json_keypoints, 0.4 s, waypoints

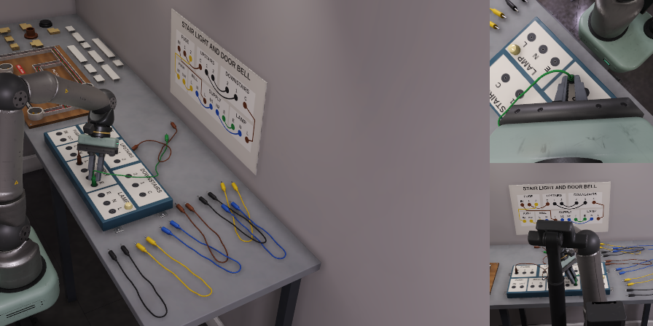R 320 86 60, -34 -41 -84, -77 64 0, 11. Base. Camera -153 -1265 1168, 49 64 -59, 83 -55 9
{"arm": {"points": [360.9, 136.0, 161.2, 332.2, 76.3, 59.9, 308.1, 96.1, 59.8]}, "base": [0.0, 0.0, 0.000]}

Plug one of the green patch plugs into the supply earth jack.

{"arm": {"points": [360.8, 136.2, 161.1, 337.5, 72.1, 59.9, 302.6, 100.8, 59.8]}}
